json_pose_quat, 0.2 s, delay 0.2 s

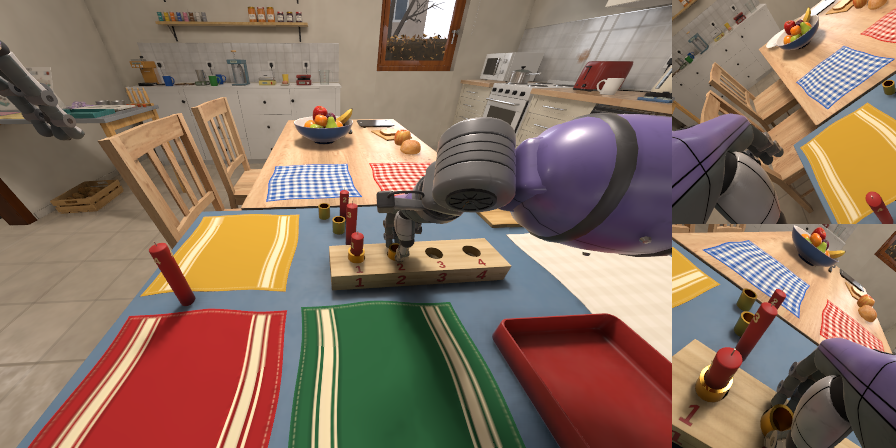R 552 -131 54, 1 0 -100, 100 1 1, 22, tips 15 28 124, 24 65 125, 6 66 125, -10 43 56. L 486 302 267, 0 0 -100, -100 0 0, 96, tips 15 12 123, 21 -106 124, 4 -106 125, -13 -107 122. Base. Camera 236 -4 331, 82 -4 -57, -5 -100 0
{"right": {"position": [0.552, -0.131, 0.054], "rotation": [0.006, 0.703, 0.712, 0.004], "gripper": 0.022, "thumb": [0.015, 0.028, 0.124], "index": [0.024, 0.065, 0.125], "middle": [0.006, 0.066, 0.125], "ring": [-0.010, 0.043, 0.056]}, "left": {"position": [0.486, 0.302, 0.267], "rotation": [0.000, 0.707, -0.707, 0.000], "gripper": 0.096, "thumb": [0.015, 0.012, 0.123], "index": [0.021, -0.106, 0.124], "middle": [0.004, -0.106, 0.125], "ring": [-0.013, -0.107, 0.122]}, "base": [0.000, 0.000, 0.000]}

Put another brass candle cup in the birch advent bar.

{"right": {"gripper": 0.024, "thumb": [0.015, 0.027, 0.124], "index": [0.024, 0.066, 0.125], "middle": [0.006, 0.068, 0.125]}}
